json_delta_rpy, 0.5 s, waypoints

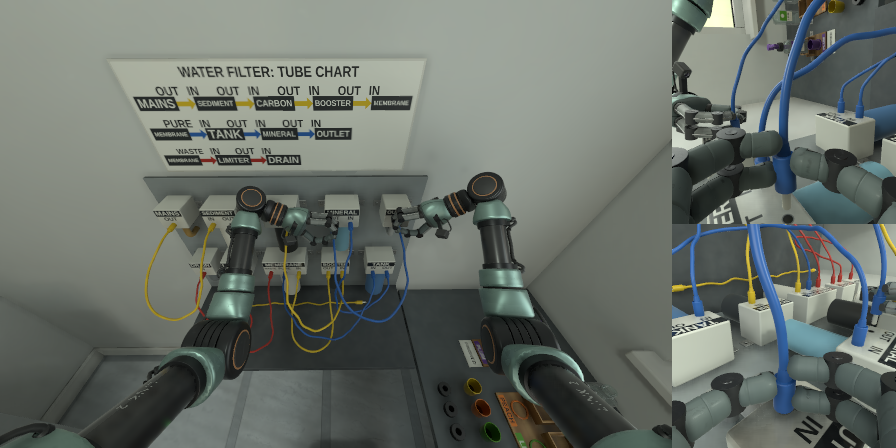R 611 -175 426, 15 74 -66, -8 67 73, 6, tips 0 -12 130, 12 10 131, -12 11 132. L 585 3 427, -4 -90 -44, 12 43 -89, 5, tips 0 12 130, 12 -9 131, -12 -11 132. Base. Head 0 41. Camera 138 -1 861, 75 0 -66, 0 -100 0

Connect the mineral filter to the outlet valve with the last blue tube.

{"right": {"position": {"x": 2.1, "y": 0.4, "z": -0.3}, "grip": 0.00, "thumb": {"thumb_x": 0.0, "thumb_y": 22.8, "thumb_z": -17.9}, "index": {"index_x": 0.0, "index_y": -18.8, "index_z": -12.2}, "middle": {"middle_x": 0.0, "middle_y": -21.2, "middle_z": -14.0}}, "left": {"position": {"x": 12.8, "y": 0.2, "z": 0.0}, "rotation": {"roll": -0.5, "pitch": 0.6, "yaw": -1.0}, "grip": 0.00, "thumb": {"thumb_x": 0.0, "thumb_y": -18.6, "thumb_z": -13.6}, "index": {"index_x": 0.0, "index_y": 14.5, "index_z": -10.0}, "middle": {"middle_x": 0.0, "middle_y": 17.5, "middle_z": -10.6}}, "base": {"forward": 0.1, "left": 0.0, "turn_left": 0.0}, "head": {"pan": 0.0, "tilt": 0.1}}
